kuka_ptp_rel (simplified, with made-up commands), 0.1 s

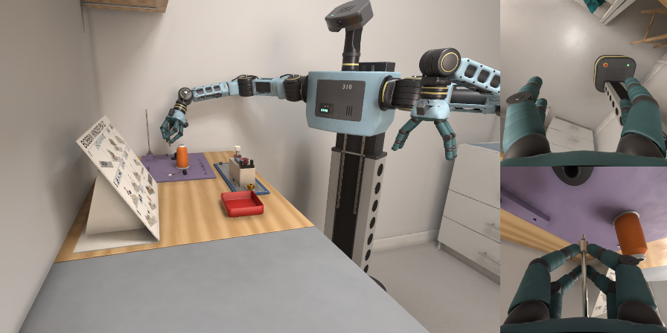R joints 69 92 -80 68 -54 55 33, 478 -618 122, 58 20 -79, -33 94 -1, 8, tips 19 -12 129, 19 12 130, -19 6 130, -19 -4 130. L joints 100 103 -78 137 -75 106 -54, 285 359 220, 0 0 -100, 0 -100 0, 112, tips 19 66 131, 19 -66 131, -19 -66 131, -19 66 131. Torso joints 680. Base. Camera 1187 594 406, -68 -67 -29, -70 71 2

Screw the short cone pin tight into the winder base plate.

R: PTP_REL {A1 0.00, A2 -2.35, A3 0.76, A4 -3.41, A5 0.39, A6 7.05, A7 -8.63}
R: GRIP(0.0)
